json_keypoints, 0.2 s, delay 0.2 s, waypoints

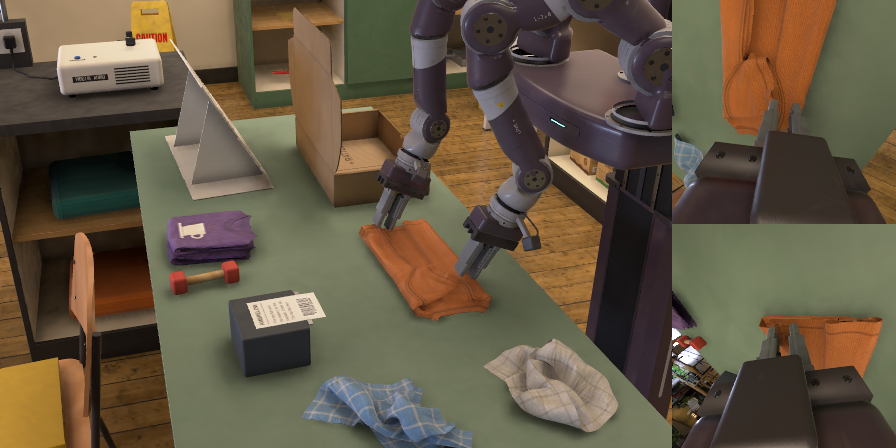R 399 -145 32, 44 6 -90, -90 1 -44, 18. L 314 87 34, 41 -15 -90, -91 -3 -41, 18. Base. Camera 894 1276 815, -23 -85 -47, -96 27 -1
{"right": {"points": [346.3, -151.9, 139.3, 415.9, -144.9, 39.9, 382.0, -144.4, 23.4]}, "left": {"points": [264.1, 105.1, 142.1, 296.4, 86.3, 26.5, 331.2, 87.6, 42.3]}, "base": [0.0, 0.0, 0.000]}

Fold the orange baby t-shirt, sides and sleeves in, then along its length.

{"right": {"points": [346.9, -150.9, 154.0, 408.9, -145.0, 49.5, 370.9, -144.7, 34.9]}, "left": {"points": [264.5, 102.0, 156.2, 285.1, 86.2, 37.3, 324.0, 87.2, 51.0]}, "base": [0.2, 0.4, 0.000]}
